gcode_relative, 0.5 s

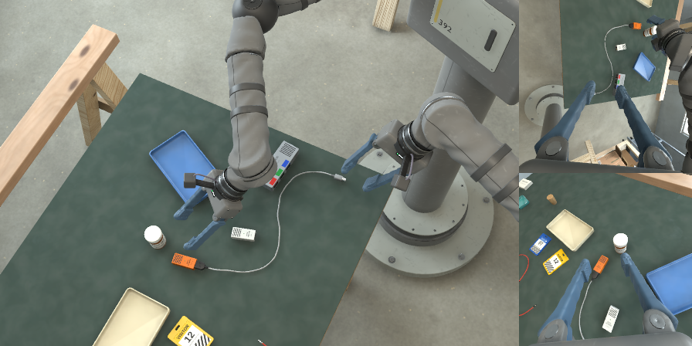R 781 -135 935, 68 -20 -71, -34 -94 -6, 62. L 457 60 1063, 39 -35 -85, 24 -86 46, 42. Camera 886 388 2211, -22 -37 -90, -76 65 -8

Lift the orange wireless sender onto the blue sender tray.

T1 G91 G1 X28.1 Y7.0 Z-37.6 A-1.8 B1.9 C-4.5 S62.0
T2 G91 G1 X7.3 Y-6.8 Z-20.0 A11.1 B-5.7 C-16.2 S42.2
